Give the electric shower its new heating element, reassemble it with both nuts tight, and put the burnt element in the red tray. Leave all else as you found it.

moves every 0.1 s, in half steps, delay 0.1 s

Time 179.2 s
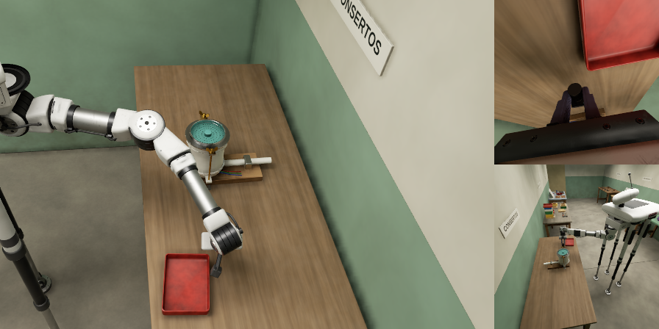C547 R512786429498587550400501495022e461711470

R443476406500526500500
R442480407500528500500
R444486408502526501500
R450496419502520501500
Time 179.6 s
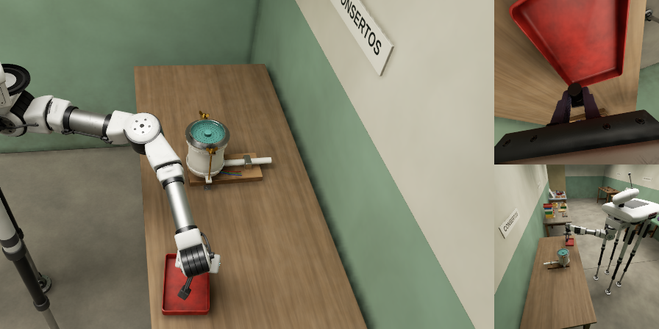C547 R501782412507587550401501513022e460708463

R462510434499514502500
R477524462
R492530485
R498522496500500500500
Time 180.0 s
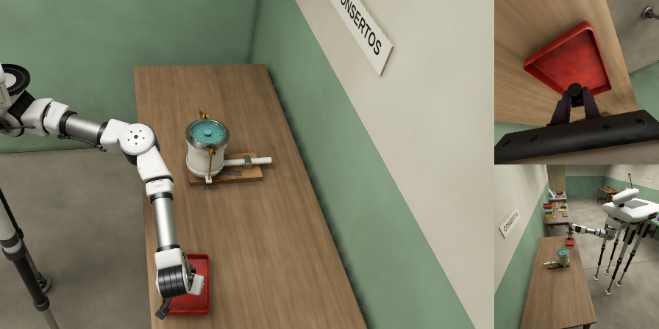C547 R494785400511587549402500521022e458709454

hold
hold
hold
hold
hold
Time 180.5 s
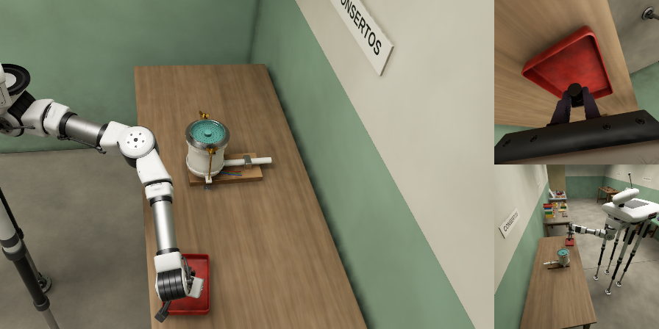C547 R494787400511587549402500521022e458711453

hold
R498510509
R496522515
R495538512
R497548503
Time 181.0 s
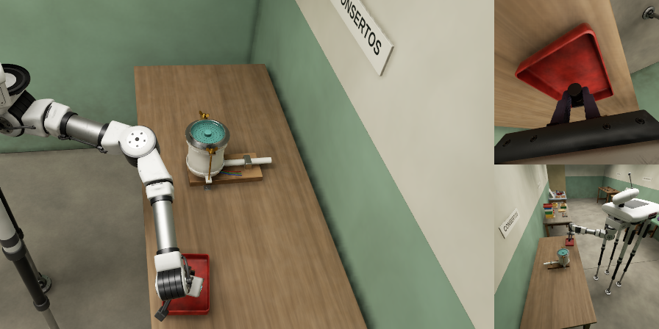C547 R493790402511587549402500521022e458712455

R497544500
R500532500
R500518500
hold
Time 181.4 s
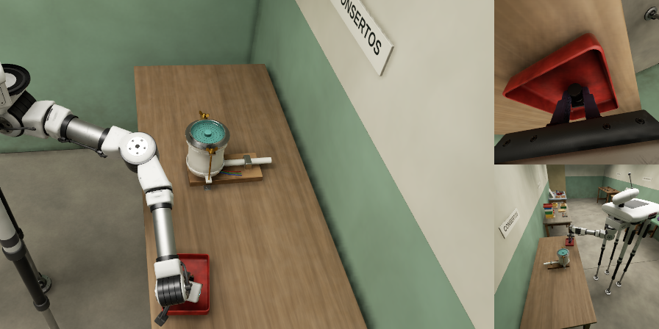C547 R493797402511587549402500521022e458717454

hold
R500504500500502500520
R500502500
R500500500
hold
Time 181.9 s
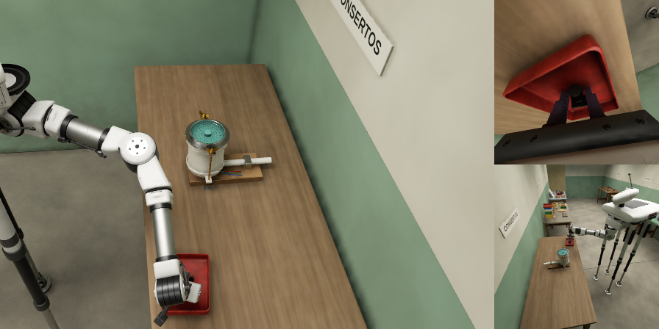C547 R493798402511586549402500522038e458717453

hold
hold
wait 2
R500478500
R500452500499500502500
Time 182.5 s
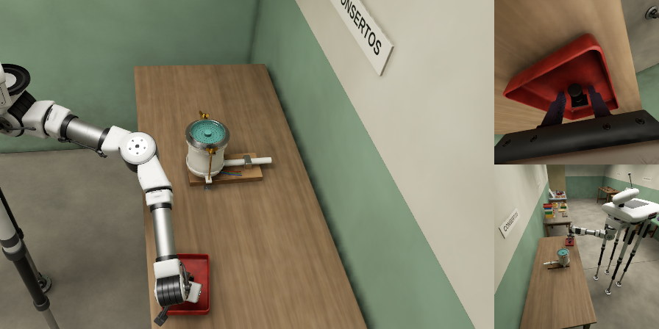C547 R493797402511586549402500522042e458716454

R500428497490498502500
R498416496483500504540
R498412496475500505540
R498418493468500507540
